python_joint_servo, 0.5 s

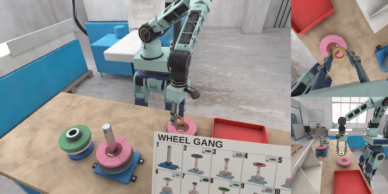R joints -75 55 -61 104 56 58 96, 446 264 113, 1 -1 -100, 97 -25 1, 55. Torso joints 440. Base. Camera 1015 385 662, -73 -34 -59, -36 93 -9
arm.servo_j([-1.316, 0.953, -1.062, 1.807, 0.981, 1.016, 1.675])
arm.gripper.move(0.055)
torso.move(0.440)
base.move(0.000, 0.000, 0.000)

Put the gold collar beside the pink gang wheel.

arm.servo_j([-1.356, 0.995, -0.997, 1.858, 1.055, 0.935, 1.674])
arm.gripper.move(0.045)
